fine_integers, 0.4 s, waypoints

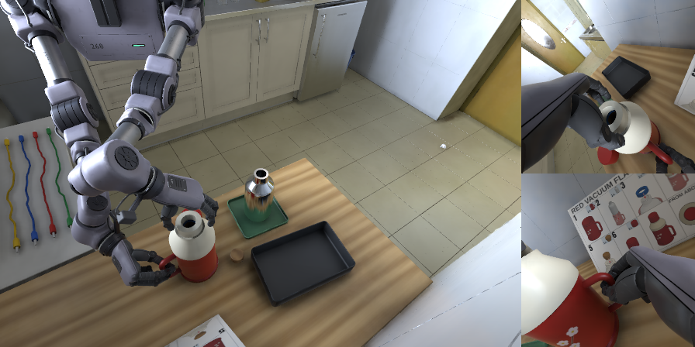R 712 116 87, 3 91 -42, 100 -4 0, 0, tips 15 45 123, 21 52 125, 5 49 125, -12 43 56, -28 40 51. L 672 185 222, 0 0 -100, 6 -100 0, 71, tips 16 -3 124, 24 -90 125, 5 -88 125, -11 -40 64, -27 -38 57. Base. Camera 1031 241 776, -65 18 -74, 19 98 7
71229,11622,8746,-15543,-14958,-9879,0,1452,4478,12257,2086,5202,12473,500,4900,12471,-1177,4281,5560,-2769,3990,5111,67245,18517,22202,31378,977,57,7145,1571,-299,12400,2448,-9045,12511,500,-8842,12496,-1136,-4021,6402,-2725,-3836,5684,0,0,0

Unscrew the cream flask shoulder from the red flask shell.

71238,11544,8759,-15549,-14960,-9865,0,1861,6584,11205,1990,3847,11871,500,3744,11783,-1162,4246,5592,-2747,3997,5104,67395,18139,22369,30361,-7819,41,6911,1471,-499,12400,2448,-8845,12511,500,-8930,12496,-1139,-4037,6618,-2738,-3783,5916,-1,-1,0
